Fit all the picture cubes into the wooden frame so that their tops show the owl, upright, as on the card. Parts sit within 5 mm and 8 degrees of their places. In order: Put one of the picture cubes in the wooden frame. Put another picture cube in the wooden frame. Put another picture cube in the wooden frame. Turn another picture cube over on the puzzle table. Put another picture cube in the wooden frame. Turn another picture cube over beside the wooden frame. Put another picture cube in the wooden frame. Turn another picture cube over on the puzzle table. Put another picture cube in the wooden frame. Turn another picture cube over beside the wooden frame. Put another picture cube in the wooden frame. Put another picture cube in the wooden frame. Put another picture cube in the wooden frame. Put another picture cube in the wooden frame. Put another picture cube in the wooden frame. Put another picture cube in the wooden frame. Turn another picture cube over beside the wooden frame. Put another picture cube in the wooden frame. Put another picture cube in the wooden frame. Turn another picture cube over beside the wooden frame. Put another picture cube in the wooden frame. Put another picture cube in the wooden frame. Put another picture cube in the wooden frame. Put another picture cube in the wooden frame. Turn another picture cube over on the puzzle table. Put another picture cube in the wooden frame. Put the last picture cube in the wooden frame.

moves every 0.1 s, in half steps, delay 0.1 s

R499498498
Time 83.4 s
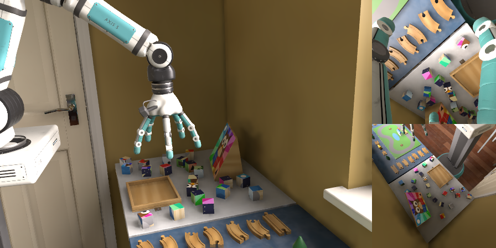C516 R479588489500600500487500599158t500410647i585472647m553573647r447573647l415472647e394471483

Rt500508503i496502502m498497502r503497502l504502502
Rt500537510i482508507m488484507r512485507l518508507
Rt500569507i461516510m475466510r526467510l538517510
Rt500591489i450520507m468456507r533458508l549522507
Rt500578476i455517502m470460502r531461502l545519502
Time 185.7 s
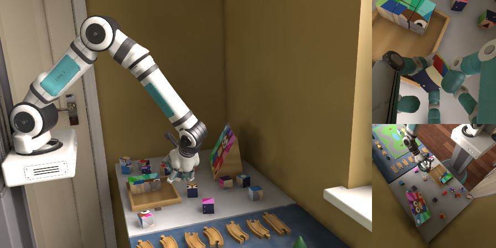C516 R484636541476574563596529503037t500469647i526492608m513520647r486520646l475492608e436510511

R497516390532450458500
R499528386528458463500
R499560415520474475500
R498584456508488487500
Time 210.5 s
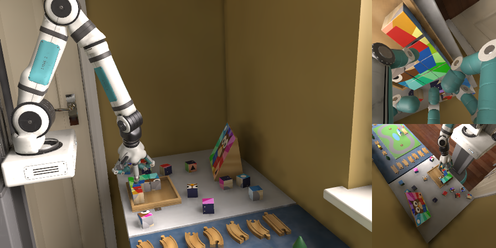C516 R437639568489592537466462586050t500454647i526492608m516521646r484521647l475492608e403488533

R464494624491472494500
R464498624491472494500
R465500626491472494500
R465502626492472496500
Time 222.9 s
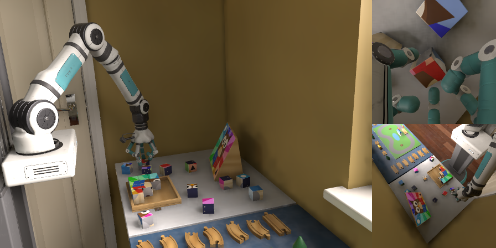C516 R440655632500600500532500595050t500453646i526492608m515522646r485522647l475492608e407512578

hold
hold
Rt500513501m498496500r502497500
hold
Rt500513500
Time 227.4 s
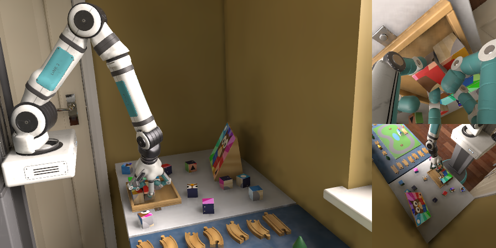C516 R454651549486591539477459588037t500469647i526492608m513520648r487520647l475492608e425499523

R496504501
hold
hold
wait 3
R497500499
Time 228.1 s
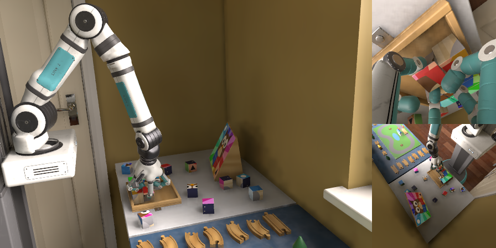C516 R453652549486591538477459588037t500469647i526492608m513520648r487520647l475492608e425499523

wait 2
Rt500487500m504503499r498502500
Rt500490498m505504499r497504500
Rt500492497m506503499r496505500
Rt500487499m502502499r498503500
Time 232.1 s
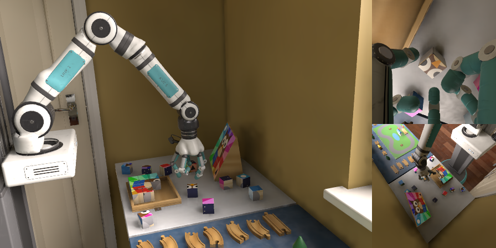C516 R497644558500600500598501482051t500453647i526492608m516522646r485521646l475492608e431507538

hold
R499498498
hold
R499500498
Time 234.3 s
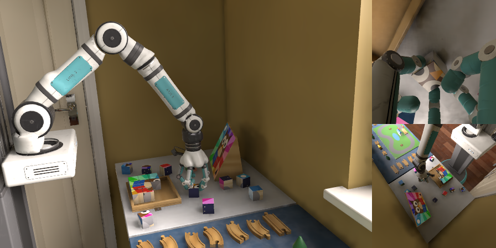C516 R498655556500600500600500493038t500468648i526492608m513520647r486520647l475492608e437512539

Rt500513494m498493498r503491497
Rt500513494m498491496r503489495
hold
hold
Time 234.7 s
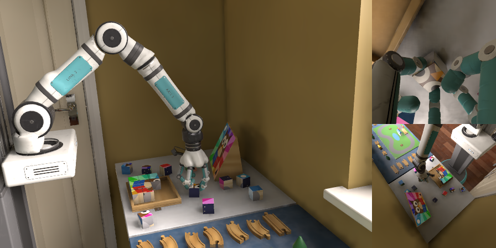C516 R498655556500600500600500493037t500469647i526492608m513520648r486520648l475492608e437512539

R499480498
R497458499500498500500
R490424499503490501500
R483406499506480501500
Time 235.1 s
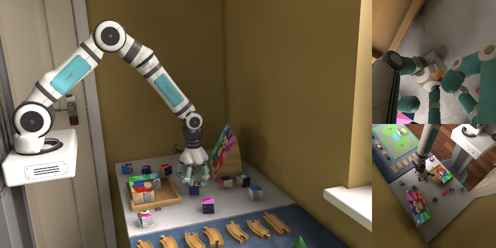C516 R498649557500600500600500495036t500469647i526492608m513520647r487520647l475492608e432507538

R471424500510458501500
R461460502512438500500
R457484504513430498500
R457492504515430497500
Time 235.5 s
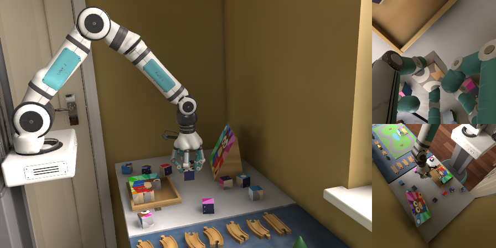C516 R491636557499600507596499529036t500469647i526492608m513520647r487520647l475492608e423499535

R456496502515430497500
R458496501516430495500
R458496501517430493500
R458496501516432492500
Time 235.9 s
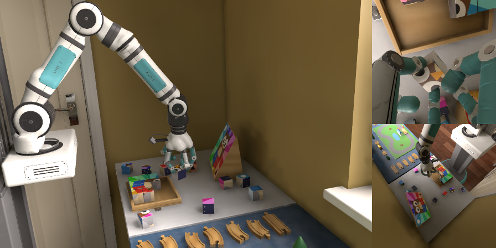C516 R482635559496598517569491572036t500469647i526492608m513520647r487520647l475492608e419496532

R459498503517432489500
R459498503518434488500
R458500501517434486500
R458500501518434484500
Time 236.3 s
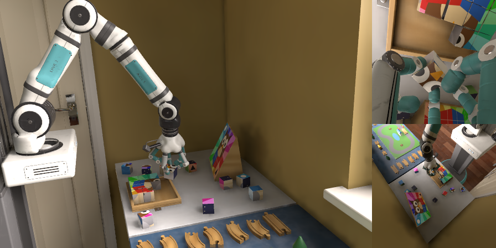C516 R474635560493596527527476593036t500469647i526492608m513520647r487520647l475492608e416494530

R456502502518438484500
R454504504516444485500
R461510502512460490500
R471514503507478493500
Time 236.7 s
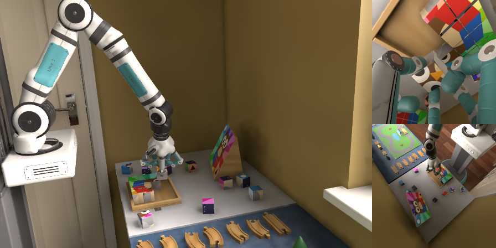C516 R465636561491593535483464592036t500469647i526492608m513520647r487520647l475492608e415493529

R484510501503490498500
hold
hold
R496508498502502499500
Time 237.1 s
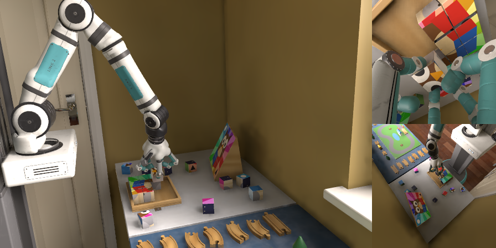C516 R462638561490593536476463590036t500469647i526492608m513520647r487520647l475492608e415493529

R496520498503502498500
R498536497504502499500
R499548498503502501500
R499546498502502499500
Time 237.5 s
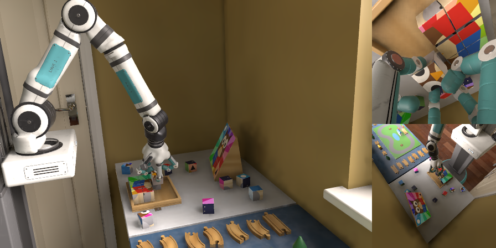C516 R461644561491592538477461589036t500469647i526492608m513520647r487520647l475492608e421497529

R496536501
R493522500
R491512501
R491506501
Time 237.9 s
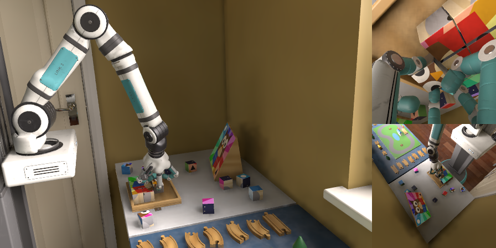C516 R461651561491592539477460589036t500469647i526492608m513520647r487520647l475492608e426500530

R496504501
hold
hold
Rt500487500m502502500r497502499
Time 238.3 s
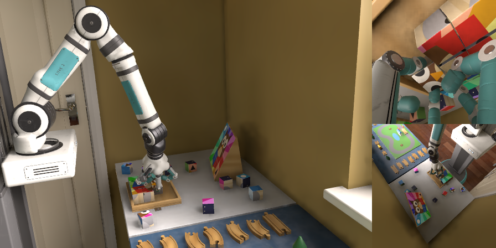C516 R460652562491592539478460589036t500469647i526492608m513520647r486520647l475492608e426501530

Rt500489499m503504500r495504499
Rt500490498m504505500
Rt500487499m502503500r497503500
Rt500492500m499500500r501500500
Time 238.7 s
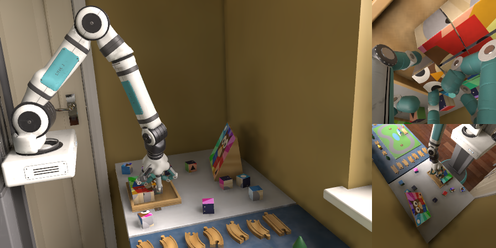C516 R460652562491592539478460589052t500456645i526492608m516523647r482523646l475492608e426501530

Rt500496501m498498500r502498500
Rt500501501
hold
hold
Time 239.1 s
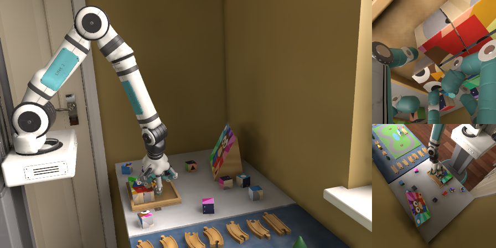C516 R460652562491592539478460589051t500452646i526492608m514522647r484522646l475492608e426501530

hold
R498498501
R496498505
R496496508
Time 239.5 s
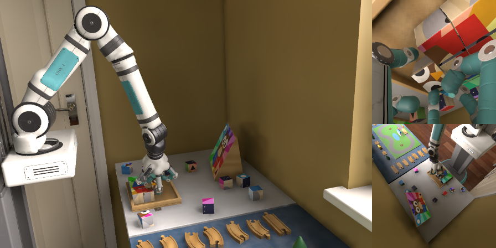C516 R460652562491592539478460589051t500452646i526492608m514522647r484522646l475492608e426501531

R495488510
R495468510
R496446501m501500500
R493440464493496497500
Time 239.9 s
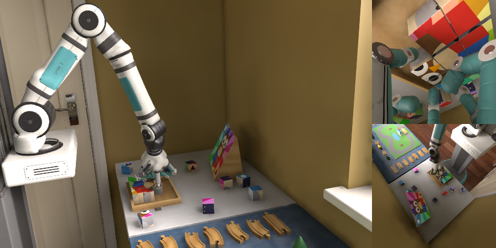C516 R459646564492592538477461589051t500452646i526492608m514522647r484522646l475492608e420497531

R488448424486490493500
R486470394477484491500
R483492379472480490500
R482506373469478489500
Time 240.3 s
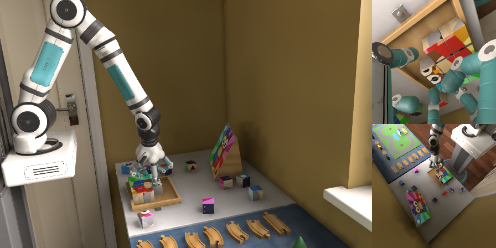C516 R457639544495597524466475591051t500453646i526492608m515521647r484522646l475492608e410490524

R483512375469478489500
R483516379470480491500
R484520388474484493500
R487520415482490495500
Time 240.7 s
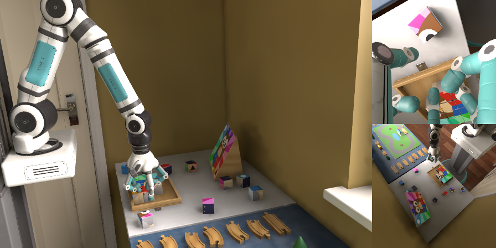C516 R454643516500600503452497587051t500453646i526492608m515521647r484522646l475492608e408489519

R491518446490494499500
R495512474
R499504491497500499500
hold
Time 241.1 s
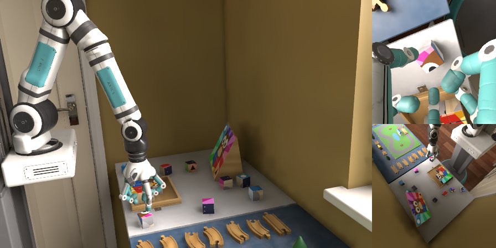C516 R453645511500600500450500587051t500453646i526492608m515521647r484522646l475492608e410490516

hold
R497510499
R499520498500498500500
R499532498
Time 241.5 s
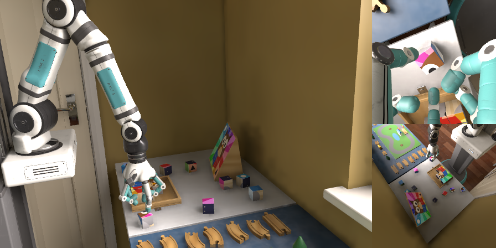C516 R453647511500600500450500587051t500453646i526492608m515521647r484522646l475492608e412491516

R499540496
R499536496
R501524497
R500512500
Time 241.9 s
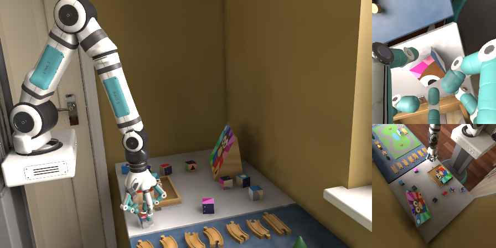C516 R454654511500600500450500586051t500453646i526492608m515521647r484522646l475492608e419496515

hold
hold
hold
Rt500513501m498497500r503497500
hold
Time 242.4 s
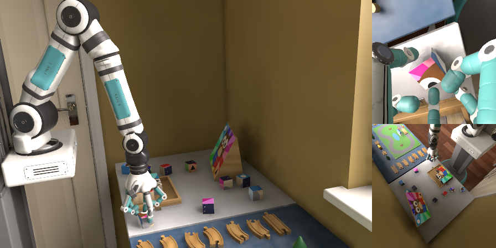C516 R453655511500600500450500586049t500455647i526492608m515521647r484521646l475492608e420496515

Rt500514500m498497500
Rt500508499r501498500
Rt500507499
Rt500509498m499497499r501497500
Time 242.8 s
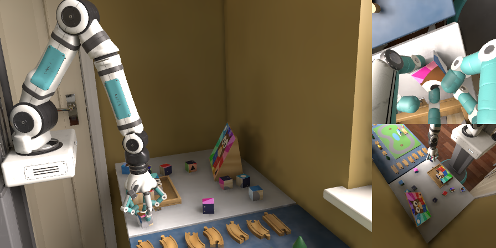C516 R453655511500600500450500586038t500467647i526492608m513520647r486520647l475492608e420496515

Rt500511497m499496498r501496500
Rt500512496m499494497r501494499
Rt500513495m499492496r502492497
Rt500513494m498490496r502490496
Rm498488495
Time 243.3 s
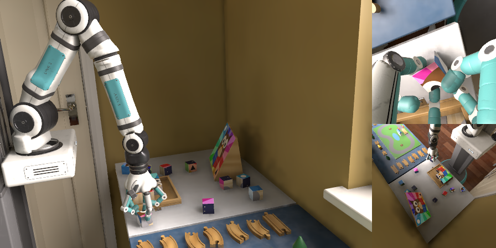C516 R453655511500600500450500586037t500469647i526492608m513520647r487520648l475492608e420496515

hold
R499496498
R499482498
R499462498
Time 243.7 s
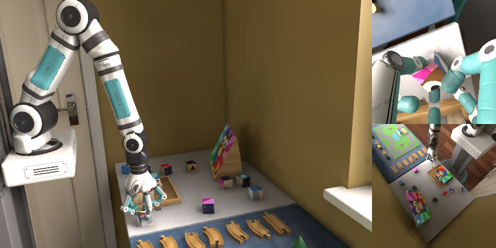C516 R454654511500600500450500586036t500469647i526492608m514519647r487520648l475492608e419495515

R499430506503500501500
R504408517506502501500
R512422552515510505500
R524452587524518508500
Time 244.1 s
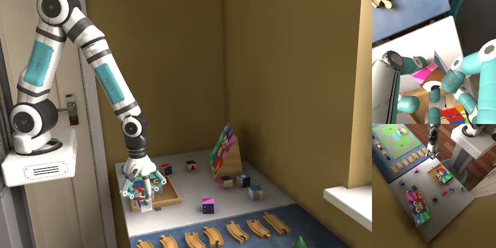C516 R455638516500600505452496588036t500469647i526492608m514519647r487520648l475492608e404488518

R532478608532522512500
R535492611535524513500
R534502610533524514500
R531506602529520515500
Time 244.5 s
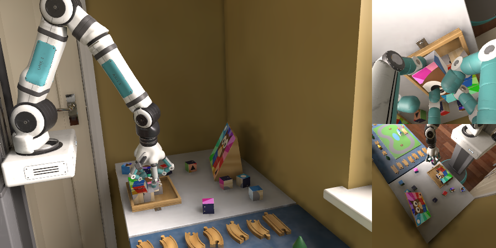C516 R461635540493596527469472591036t500469647i526492608m514519647r487520648l475492608e409490522

R522514574520512508500
R511518543511506502500
R505514518
hold
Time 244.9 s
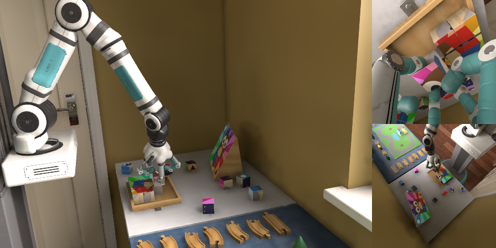C516 R464638551491593536475463590036t500469647i526492608m514519647r487520648l475492608e416493524

R499500498
hold
hold
R498508497503502501500
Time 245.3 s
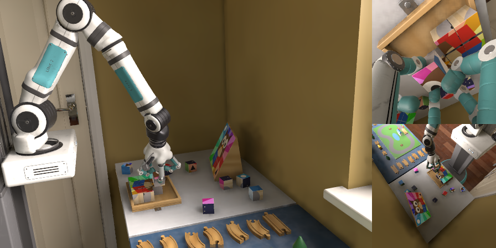C516 R464638551491593536475463589036t500469647i526492608m514519647r487520648l475492608e416493524

R497520495506504498500
R497536495506502498500
R498546497504502499500
R497546499
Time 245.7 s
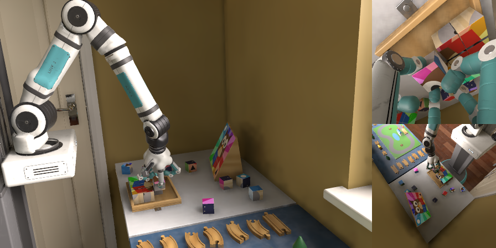C516 R464645551492591540477459588036t500469647i526492608m514519647r487520648l475492608e422497523

R496536501502500499500
R493522504
R493512504
R494506502
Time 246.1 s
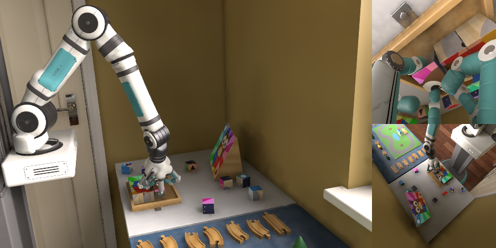C516 R463651552492591540477459588036t500469647i526492608m514519647r487520648l475492608e427501524

R496504501
hold
hold
hold
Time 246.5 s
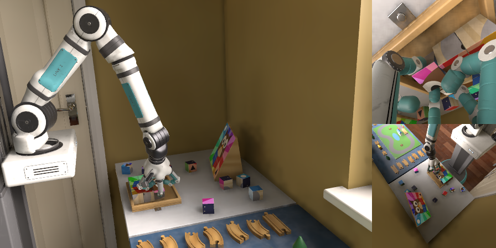C516 R463652552492591540477459588036t500469647i526492608m514519647r487520648l475492608e427501524

Rt500487499m502503500r498503500
Rt500490498m503505500r497505500
Rt500491497m504506500r496506500
Rt500487499m502503500r498503500
Rt500492501m500499500r500499500
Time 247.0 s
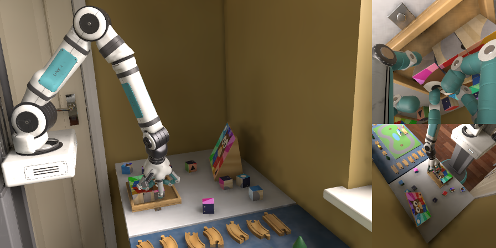C516 R463652552492591540477459588052t500456644i526492608m517524646r484524647l475492608e427501524

Rt500495502m498497500r502497500
Rt500501502r501497500
hold
hold
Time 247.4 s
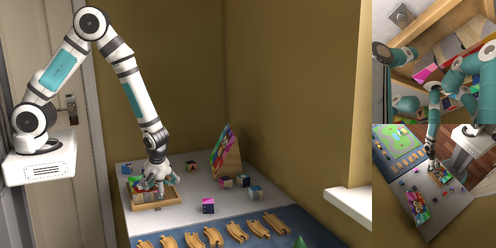C516 R463652552492591540477459588051t500452647i526492608m515521646r485522647l475492608e427501524

hold
R498498501
R496498505
R497496509
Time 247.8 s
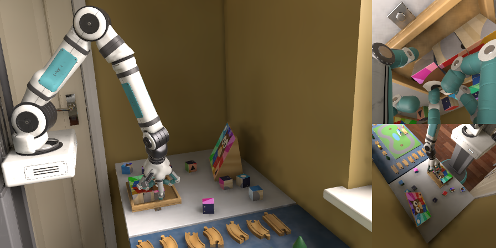C516 R462652553492591540477459588050t500453647i526492608m515521646r485521647l475492608e427501524

R496492512
R495480510
R498466511
R509444521501506504500m501500500
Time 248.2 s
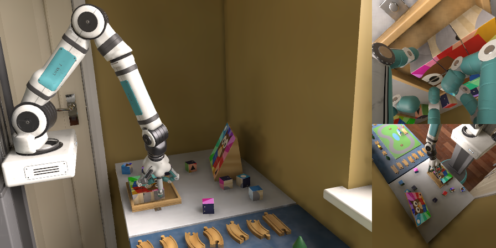C516 R462648555492591540477459588050t500453647i526492608m515521646r485521647l475492608e424499526

R526430536501514509500r500500499
R546446556501532521500
R559474576502550532500
R566494583503560541500
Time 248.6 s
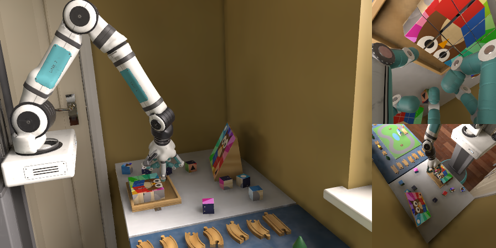C516 R470638567488590543503457590050t500453647i526492608m516521646r485521646l475492608e421497530

R568498585500564543500
R566500583498564544500
R566502583499564546500
R566506583497564547500
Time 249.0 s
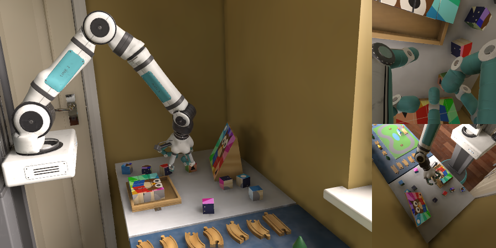C516 R485638585481585548555469577050t500453647i526492608m516521646r485521646l475492608e432507537

R566510583495564547500
R566516583495558544500
R564520580496548538500
R548522559496530524500
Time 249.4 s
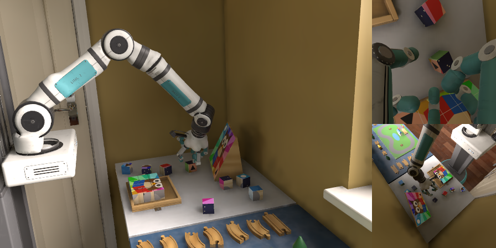C516 R500642606474580553589498546050t500453647i526492608m516521646r485521646l475492608e442523545

R527522535499514510500
R510512512
R503504501
hold
